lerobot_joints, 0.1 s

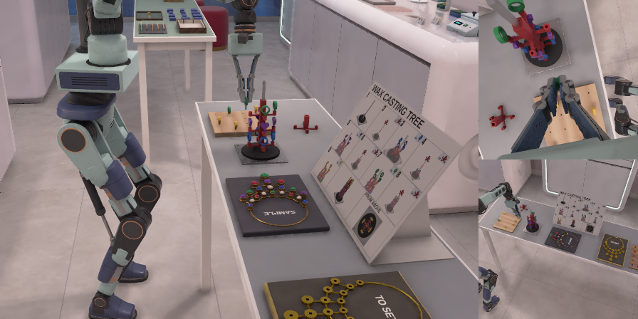R joints 69 53 72 100 -70 72 103, 508 -256 147, 6 -27 -96, -98 -20 0, 7. Torso joints 387. Base. Camera 516 -1766 658, -1 90 -43, 100 3 3
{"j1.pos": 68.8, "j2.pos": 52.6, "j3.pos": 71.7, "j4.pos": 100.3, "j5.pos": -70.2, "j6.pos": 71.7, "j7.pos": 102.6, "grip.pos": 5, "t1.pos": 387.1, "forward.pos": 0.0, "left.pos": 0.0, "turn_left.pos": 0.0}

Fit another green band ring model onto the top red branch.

{"j1.pos": 71.7, "j2.pos": 52.5, "j3.pos": 72.8, "j4.pos": 95.1, "j5.pos": -68.9, "j6.pos": 73.9, "j7.pos": 95.1, "grip.pos": 5, "t1.pos": 387.5, "forward.pos": 0.0, "left.pos": 0.2, "turn_left.pos": 0.0}
